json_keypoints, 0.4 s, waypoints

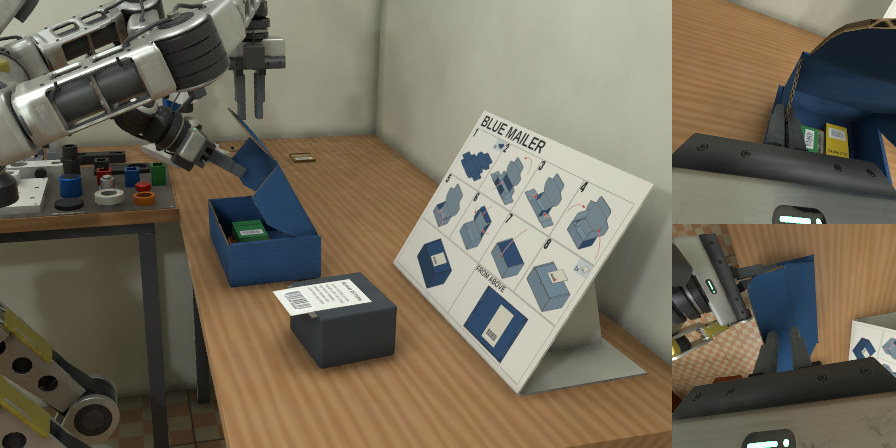R 456 -14 254, 0 0 -100, 100 1 0, 18. L 448 64 132, 83 1 -56, 3 -100 2, 2. Base. Camera 190 -1252 527, 30 89 -35, 95 -31 2
{"right": {"points": [455.6, -14.1, 374.4, 436.8, -14.5, 254.4, 474.5, -14.2, 254.4]}, "left": {"points": [348.0, 62.7, 198.4, 448.0, 52.9, 131.9, 447.4, 75.1, 131.4]}, "base": [0.0, 0.0, 0.000]}

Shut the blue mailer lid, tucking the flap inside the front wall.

{"right": {"points": [460.6, -12.1, 335.7, 417.1, -12.7, 215.6, 504.5, -12.2, 215.8]}, "left": {"points": [349.0, 62.9, 197.8, 448.8, 54.9, 131.0, 448.2, 74.9, 130.7]}}
